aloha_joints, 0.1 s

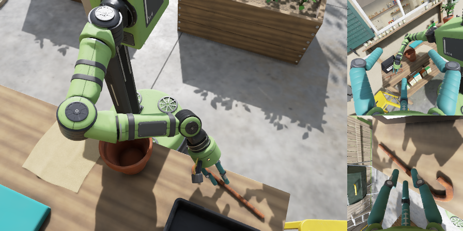R joints 82 80 -98 113 -136 56 100, 527 -429 41, 60 -22 -77, -66 -68 -32, 33. L joints 72 25 -20 89 -44 88 -30, 397 54 450, -42 -91 -7, -91 41 4, 102. Torso joints 745. Camera 481 -711 853, -18 46 -87, 93 37 0
[1.252, 0.441, -0.354, 1.549, -0.759, 1.542, -0.528, 1.00, 1.430, 1.393, -1.710, 1.965, -2.378, 0.985, 1.748, 0.32, 0.745]

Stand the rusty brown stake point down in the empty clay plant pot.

[1.252, 0.440, -0.354, 1.549, -0.759, 1.541, -0.528, 1.00, 1.425, 1.391, -1.711, 1.969, -2.386, 0.984, 1.757, 0.32, 0.745]
